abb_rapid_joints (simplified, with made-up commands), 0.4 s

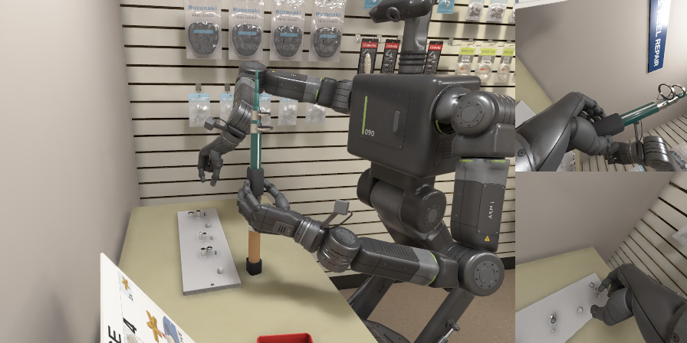R joints 105 39 -115 108 64 -92 143, 499 -233 963, 17 9 -98, 38 -93 -2, 16, tips 15 25 125, 15 69 126, 6 43 74, -10 41 66, -21 39 60. L joints 9 14 -17 103 119 -28 10, 466 30 1030, 3 -92 40, -100 -3 -1, 28, tips 15 -22 125, 22 -65 126, 4 -65 126, -13 -64 122, -27 -61 109. Torso joints 313. Base. Camera 750 646 1285, -40 -86 -31, -91 42 2
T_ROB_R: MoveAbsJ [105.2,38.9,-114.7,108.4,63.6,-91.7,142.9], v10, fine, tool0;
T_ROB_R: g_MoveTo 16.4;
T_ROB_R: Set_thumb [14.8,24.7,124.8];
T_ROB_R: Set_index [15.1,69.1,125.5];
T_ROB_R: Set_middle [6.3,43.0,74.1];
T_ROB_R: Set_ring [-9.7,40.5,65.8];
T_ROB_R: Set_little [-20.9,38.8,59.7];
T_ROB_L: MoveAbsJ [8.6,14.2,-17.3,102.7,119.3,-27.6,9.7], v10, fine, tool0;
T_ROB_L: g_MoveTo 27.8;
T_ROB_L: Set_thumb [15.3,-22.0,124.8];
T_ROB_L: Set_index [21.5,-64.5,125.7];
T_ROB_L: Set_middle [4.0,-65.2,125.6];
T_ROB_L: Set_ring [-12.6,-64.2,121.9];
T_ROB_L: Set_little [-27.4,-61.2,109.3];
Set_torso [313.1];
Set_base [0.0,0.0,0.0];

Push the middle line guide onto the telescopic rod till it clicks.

T_ROB_R: MoveAbsJ [97.4,38.6,-118.5,96.7,63.0,-90.2,150.4], v300, fine, tool0;
T_ROB_R: g_MoveTo 15.7;
T_ROB_R: Set_thumb [14.7,25.5,124.8];
T_ROB_R: Set_index [15.0,68.7,125.5];
T_ROB_R: Set_middle [6.3,43.1,73.8];
T_ROB_R: Set_ring [-9.7,40.6,65.8];
T_ROB_R: Set_little [-20.6,38.7,59.7];
T_ROB_L: MoveAbsJ [8.6,14.1,-17.2,102.5,119.3,-27.8,9.5], v10, fine, tool0;
T_ROB_L: g_MoveTo 12.8;
T_ROB_L: Set_thumb [15.1,-43.9,119.0];
T_ROB_L: Set_index [20.0,-50.1,121.0];
T_ROB_L: Set_middle [4.2,-59.5,123.6];
T_ROB_L: Set_ring [-12.4,-61.6,121.1];
T_ROB_L: Set_little [-26.8,-61.3,108.9];
